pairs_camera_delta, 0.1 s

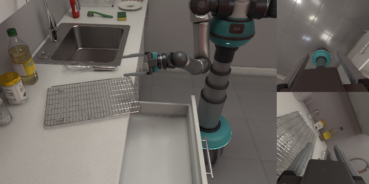R -55 -111 1014, -99 11 8, -12 -99 -11, 65. L 664 -73 854, 0 77 64, -86 33 -40, 80. Camera 1631, 0 -77 -64

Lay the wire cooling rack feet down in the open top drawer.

R: position x=+28 y=+27 z=+0 rotation rx=+8.5 ry=+0.2 rz=-1.8 grip=-4 | L: position x=+2 y=+0 z=+0 rotation rx=+0.0 ry=-0.3 rz=+0.0
